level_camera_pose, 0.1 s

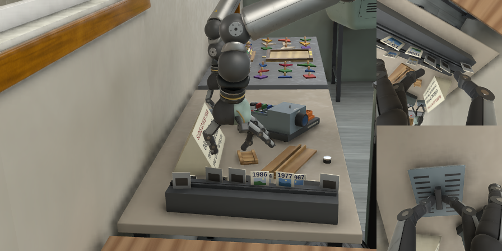R 89 654 1999, 0 100 0, 100 0 6, 8, tips 0 -15 145, 23 96 134, 0 11 146, -23 96 134. L 76 509 1242, -5 96 27, -98 0 -18, 59, tips 0 39 145, 23 -102 129, 0 -37 146, -23 -102 129. Base. Camera 702, -2 34 94, 100 6 0
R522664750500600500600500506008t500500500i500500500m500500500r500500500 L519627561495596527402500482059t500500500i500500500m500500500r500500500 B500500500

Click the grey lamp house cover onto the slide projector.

R522663750500600500600500506000t500508497i500493505m500488494r500493505 L519627560495596527402500482060
